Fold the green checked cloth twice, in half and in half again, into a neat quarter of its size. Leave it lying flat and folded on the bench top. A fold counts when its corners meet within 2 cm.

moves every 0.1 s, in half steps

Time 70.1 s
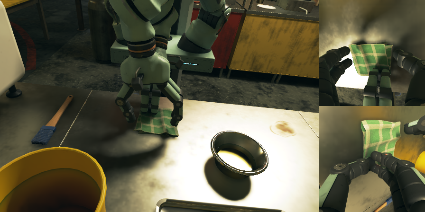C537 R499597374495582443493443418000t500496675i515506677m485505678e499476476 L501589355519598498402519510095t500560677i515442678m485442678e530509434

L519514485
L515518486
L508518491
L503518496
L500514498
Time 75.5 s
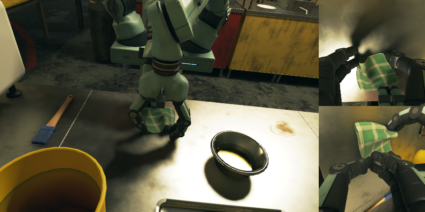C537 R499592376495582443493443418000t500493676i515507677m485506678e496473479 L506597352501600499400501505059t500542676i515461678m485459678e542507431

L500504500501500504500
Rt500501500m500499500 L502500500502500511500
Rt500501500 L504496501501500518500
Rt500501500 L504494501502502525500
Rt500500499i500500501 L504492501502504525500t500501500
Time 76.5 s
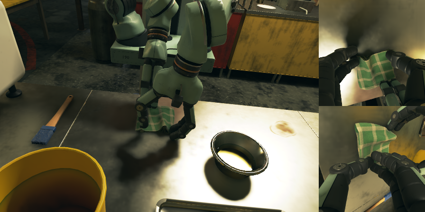C537 R499592376495582443493443418000t500493676i515507678m485506678e496473479 L507595352478598501403478507063t500544676i515458678m485458678e556503430

Lt500510500i500490500m500490500
Ri500500499 Li500491500m500491500
Li500492500m500492500
Li500493501m500494501
Lm500495501
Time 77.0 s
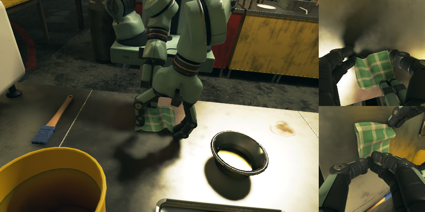C537 R499592376495582443493443418000t500493676i515507677m485506678e496473479 L507594352478598501403478507081t500552676i515449678m485449678e556503430

hold
Ri500499500
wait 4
Li500498500
hold
Lm500498500
hold
hold
Li500498500
Lm500499500
Li500499500
Lm500499501
hold
Lt500498500i500501500m500500501
L502494502t500495500i500505500m500504500
L503484507t500491500i500509500m500508500
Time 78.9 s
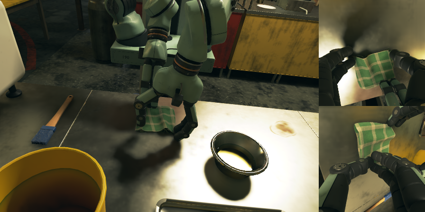C537 R499592376495582443493443418000t500493676i515507678m485506678e496473479 L507594352479598501403479507079t500551676i515449678m485450679e556503430

L501486516500494498500t500489500i500511500m500511499
R500498500 L500496524501490494500t500489500i500512500m500512500
L499502528499488492500t500490500i500512500m500512500
L499506526499486494500t500497500i500502500m500503500
L501508518i500501500m500501500
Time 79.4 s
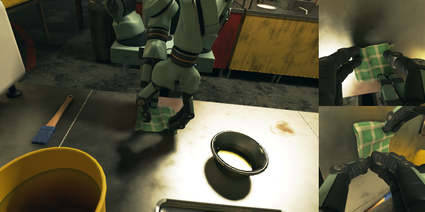C537 R499591376495582443493443418000t500493676i515507678m485506678e496473479 L507593358483599499401483499049t500536676i515465678m485465678e555496435

L501512508500496500500t500498500i500502500m500502500
L500514500502500502500
L500510500t500492499i500506499m500506499
L500506500500500502500t500499500i500502500m500502500
L500506500t500497500i500502500m500503500
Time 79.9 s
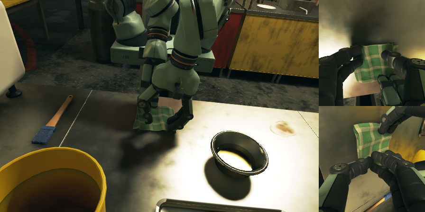C537 R499591376495582443493443418000t500493676i515507678m485506678e496473479 L507595359482598500402482497042t500533676i515468677m485468678e556496435

Lt500502501i500498501m500499501
hold
hold
Lm500498500
Li500497502
hold
Li500496502m500498501
Lm500498501
hold
Li500496501m500498500
hold
Li500495501
hold
hold
Lm500499500
Li500495501
hold
hold
Lm500500501
hold
hold
Li500495501
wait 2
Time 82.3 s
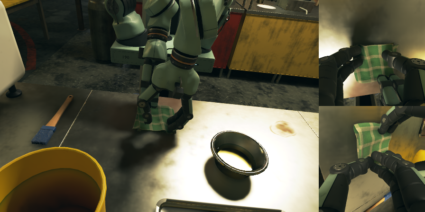C537 R499591376495582443493443418000t500493676i515507678m485506678e496473479 L507595359482598499402482497044t500534677i515467678m485467678e556496435

Lm500499500
Li500495502
hold
R500496500t500499500i500501500m500500499 L500508500500500498500t500502500i500493502m500497500
R499486504t500494500i500506500m500506500 L496510499502496488500t500506500i500488501m500493500
R498472512t500485501i500514501m500514500 L492512499502492478500t500509500i500483501m500489500
R494458521t500481500i500517500m500518500 L488512498502490476500t500508499i500481500m500487499
R488446530 L491512496501490482500t500505500i500483500m500489499
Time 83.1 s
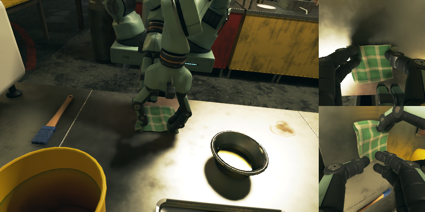C537 R498587378495582443493443418009t500484677i515516678m485514678e493469484 L506595358492600499401492493058t500540677i515460678m485460678e547499435

R484438544t500492500i500507500 L492512497502490488500
R476436553m500504500 L494510497501492492500i500490500m500498500
R471438560 L494508497501492496500t500495499i500503500m500505500
R467444559 L496506497t500490498i500511500m500509500
R472454552 Lt500486497i500516499m500512499
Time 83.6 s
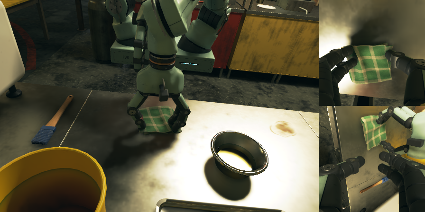C537 R492570392496582443493443418030t500473677i515525678m485526678e481460502 L505597357502600500401502485064t500539676i515451677m485455677e540502434

R479470537 Lm500510499
R488486518 Lt500494500i500509500m500507500
Lt500498501
Lt500501502
Li500501501
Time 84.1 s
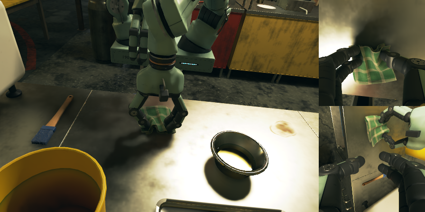C537 R489566397495582443493443418030t500473677i515525678m485526678e477458508 L505597357501600500401501485042t500530675i515465677m485466677e541502434

Li500501501
hold
L500498500501502504500m500500501
L498486502500506510500i500500501
L499474504499510516500
L501464506498512520500e554470504
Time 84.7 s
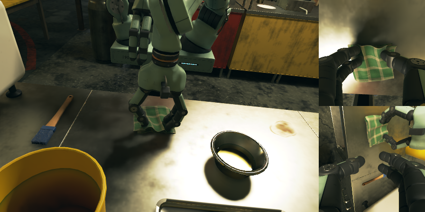C537 R489566397495582443493443418030t500473677i515525678m485526678e477458508 L504594358495600499401495489043t500531676i515465678m485466678e544499435

L501464506498514522500t500505501
R500500500 L502470509500514522500t500509501i500497500m500496500
L502480511499510516500t500512500i500494500m500493500
L501490504t500509500i500493500m500492500
hold
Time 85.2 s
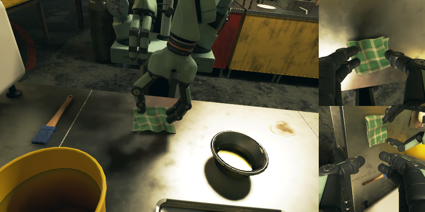C537 R489566397495582443493443418030t500473677i515525678m485526678e477458508 L504587360481598499402481499059t500542677i515460678m485460678e556494436

hold
L500502500t500499500i500501500m500501500
L503510496501490492500t500496500i500504500m500504500
L504520491503482484500t500495500i500505500m500505500
L505526487504478480500t500499500i500501500m500501500
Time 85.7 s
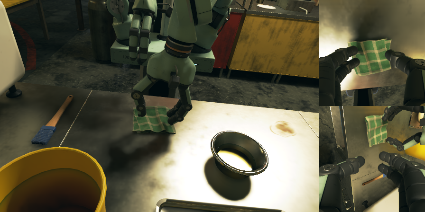C537 R489566397495582443493443418030t500473677i515525678m485526678e477458508 L505589359484599499401484494059t500541677i515460678m485460678e552496436

L506526487502478480500t500495499i500503499m500503499
L505522493501484486500t500498500i500501500m500501500
L500516498t500497500i500502500m500502500
L500514498501500496500t500493499i500506500m500506500
L500514500t500501500i500501500m500501500
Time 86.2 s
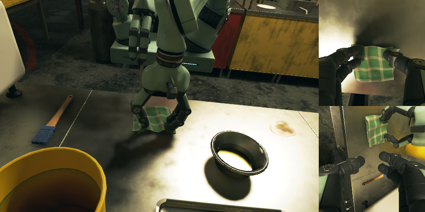C537 R489566397495582443493443418030t500473677i515525678m485526678e477458508 L506595357496600500402496481050t500536676i515464678m485464678e545500434

L498514500501500496500
L500512502501500496500
hold
L500506500i500498501
L500506500500500500500i500497501
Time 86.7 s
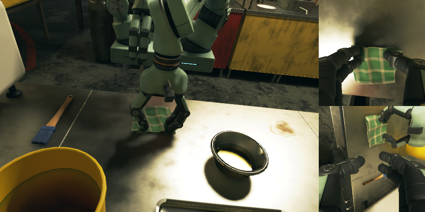C537 R489566397495582443493443418030t500473677i515525678m485526678e477458508 L506596357499600500402499481050t500537676i515465677m485465678e543502434

Lm500498500
Lm500498501
Lt500503501i500495502m500497501
L498506500t500507501i500491502m500493501
L496506499t500512500i500486501m500488500
L494508501t500516500i500481500m500484500
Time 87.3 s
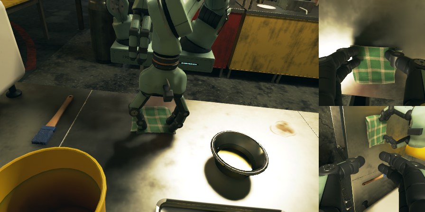C537 R489566397495582443493443418030t500473677i515525678m485526678e477458508 L505596356499600499402499481059t500542677i515461678m485459678e543502434

L496508499t500519499i500477499m500481499
L496506499t500518499i500476499m500480499
L496502499t500508500i500478499m500481499
L494490499499500504500t500501501i500484499m500487499
L496476499499500506500i500492499m500499500
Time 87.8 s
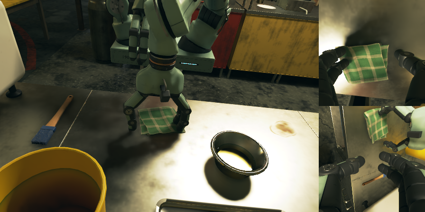C537 R489566397495582443493443418030t500473677i515525678m485526678e477458508 L504596356499600500402499481106t500562676i515433677m485434677e542502434

L498464500499500508500t500498500i500503500m500508500
L500462502499500508500i500511501m500510501
L505470507501500506500i500512502
L510478512i500509501
L508488510
